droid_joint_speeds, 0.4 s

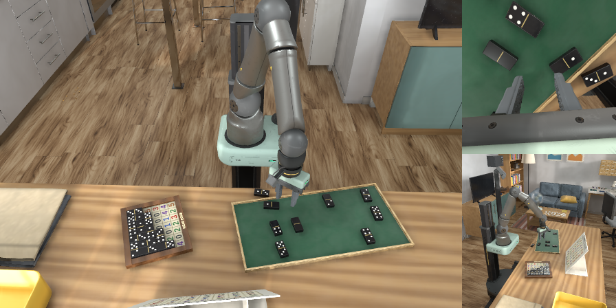R joints -41 16 -23 123 9 42 45, 416 140 72, 0 -1 -100, -54 -84 0, 41. Torso joints 410. Base. Camera 1161 41 912, -75 -7 -66, -7 100 -3

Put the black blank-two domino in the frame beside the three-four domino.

[-0.19, 0.05, 0.42, -0.12, -0.14, 0.01, -0.66, 0.63, 0.000, 0.000, 0.000, 0.000]
